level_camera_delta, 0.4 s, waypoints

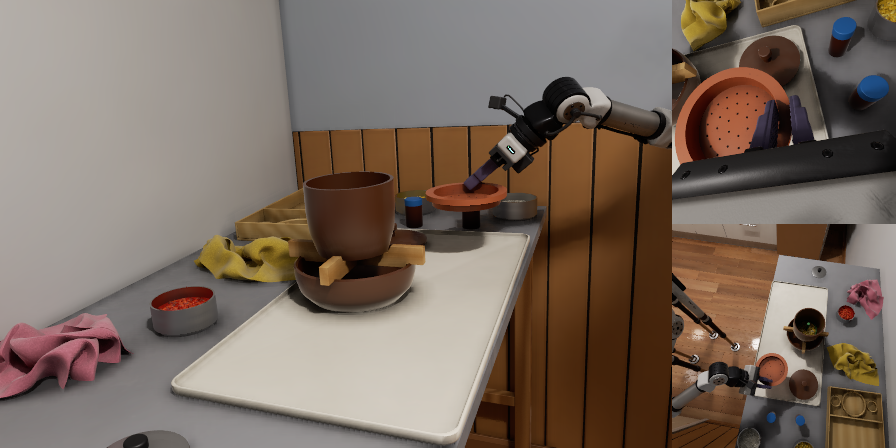R 250 240 1119, -69 66 31, 40 -1 92, 16. Camera 375, -2 26 96, 100 8 0

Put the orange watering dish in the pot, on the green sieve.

R407392433500501500484
